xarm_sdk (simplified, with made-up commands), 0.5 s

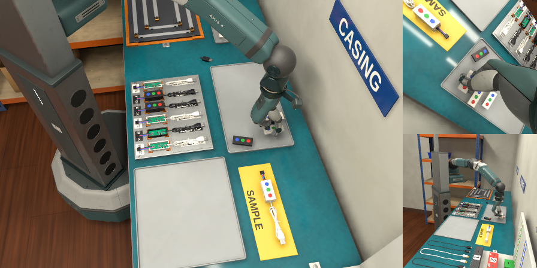R 136 -701 35, 40 -45 -80, -53 60 -60, 0, tips 43 61 111, 21 42 63, 5 46 118. Base. Camera -467 -866 846, 46 33 -82, 57 -82 -1
arm.set_servo_cartesian([136.0, -700.6, 35.0, -143.3, 0.2, -138.5])
arm.set_gripper_position(0)
arm.move_thumb(43.0, 60.9, 111.3)
arm.move_index(20.9, 41.7, 63.4)
arm.move_middle(4.9, 45.9, 117.9)
base.move(0.0, 0.0, 0.0)

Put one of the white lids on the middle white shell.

arm.set_servo_cartesian([93.4, -617.3, 74.9, -143.3, 0.2, -139.0])
arm.move_thumb(40.2, 62.4, 111.0)
arm.move_index(20.9, 41.5, 64.3)
arm.move_middle(4.9, 47.0, 118.9)
base.move(0.1, 0.0, 0.0)
